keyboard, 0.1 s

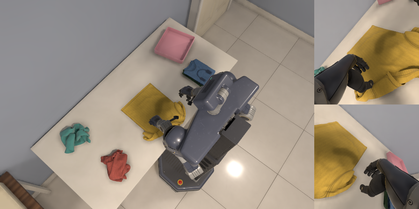R 236 1623 784, 0 100 0, -75 0 66, 36, tips 15 21 124, 21 72 126, 4 73 125, -12 73 122, -28 75 109. L 46 1666 591, 4 100 -6, 56 -7 -83, 36, tips 15 -21 124, 21 -72 126, 4 -72 125, -12 -73 122, -28 -75 109. Base. Camera 1747, 2 91 41, 100 -2 0

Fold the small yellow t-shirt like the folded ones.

L> d9 f9 w1 k1 q1 l1
